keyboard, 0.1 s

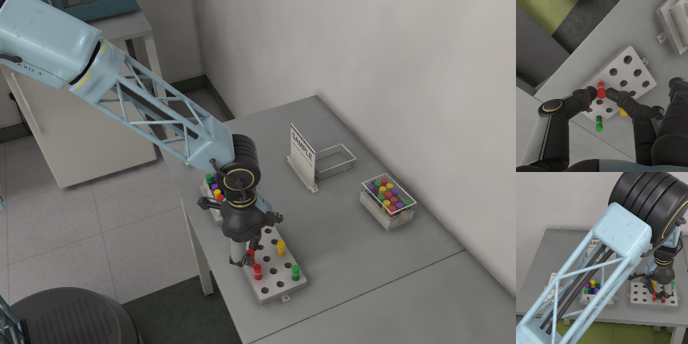R -62 831 631, 2 100 5, 37 -5 93, 13, tips 0 -20 175, 30 115 164, 0 16 178, -30 108 170. Base. Camera 910, -4 68 73, 100 5 0

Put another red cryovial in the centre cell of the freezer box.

> a1 r17 w2 x13 index 0 -3 1
